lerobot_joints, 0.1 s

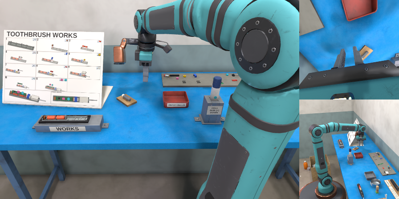R joints -22 -8 111 2 77 -67, 531 193 88, 0 4 -100, -100 4 0, 25. Camera -250 168 460, 85 1 -53, 1 -100 0
{"j1.pos": -21.5, "j2.pos": -8.4, "j3.pos": 110.6, "j4.pos": 1.9, "j5.pos": 76.7, "j6.pos": -66.5, "grip.pos": 22}

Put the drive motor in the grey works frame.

{"j1.pos": -16.1, "j2.pos": -4.5, "j3.pos": 107.2, "j4.pos": 0.8, "j5.pos": 76.2, "j6.pos": -65.7, "grip.pos": 22}
